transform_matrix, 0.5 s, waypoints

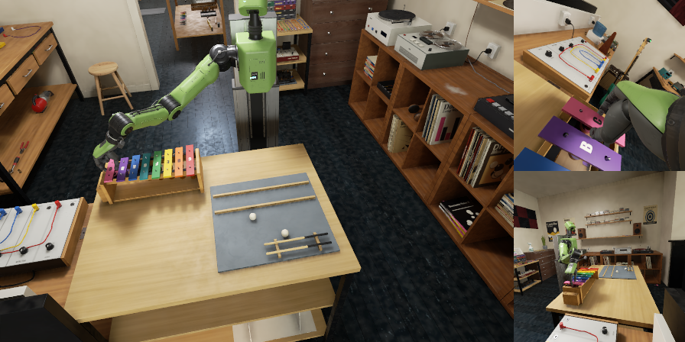R 524 -652 142, -1 -1 -100, 10 -100 1, 16, tips 15 25 124, 15 66 125, 6 45 62, -10 44 56. Base. Camera 1527 -99 981, -74 4 -68, 8 100 -3
matrix: 0.995 0.095 -0.012 0.524 0.095 -0.995 -0.010 -0.652 -0.013 0.009 -1.000 0.142; gripper: 0.016; thumb: 0.015 0.025 0.124; index: 0.015 0.066 0.125; middle: 0.006 0.045 0.062; ring: -0.010 0.044 0.056
base: 0.000 0.000 0.000

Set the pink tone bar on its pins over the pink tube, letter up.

matrix: 0.995 0.097 -0.011 0.523 0.096 -0.995 -0.010 -0.652 -0.012 0.008 -1.000 0.138; gripper: 0.001; thumb: 0.016 0.045 0.118; index: 0.018 0.047 0.119; ring: -0.010 0.043 0.056
